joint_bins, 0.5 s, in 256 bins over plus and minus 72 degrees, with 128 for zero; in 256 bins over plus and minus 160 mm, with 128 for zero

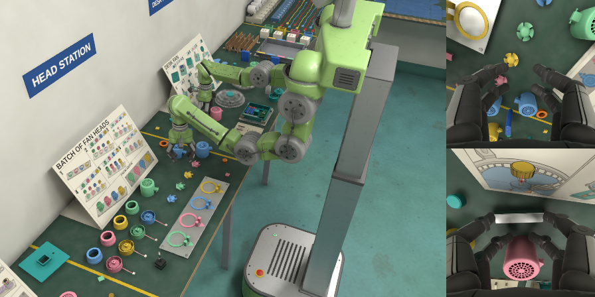R joints 10 30 34 21 149 101 -140, 624 -290 19, 0 0 -100, 16 -99 0, 68, tips 19 -44 147, 18 40 147, -18 20 144, -18 -20 144. L joints -5 0 50 63 121 147 -27, 528 155 111, 0 0 -100, 89 45 0, 36, tips 18 26 146, 18 -26 147, -18 -26 147, -18 26 147. Torso joints 725. Base. Camera -78 1250 1197, 28 -72 -64, -92 -38 3

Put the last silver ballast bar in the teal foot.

128 121 145 133 118 148 148 109 128 131 128 128 123 128 128 123 127 128 133 127 128 128 128 128 128 128 128 73 128 128 128 128 128 128 128 128 128 128 128 128 128 128 128 128
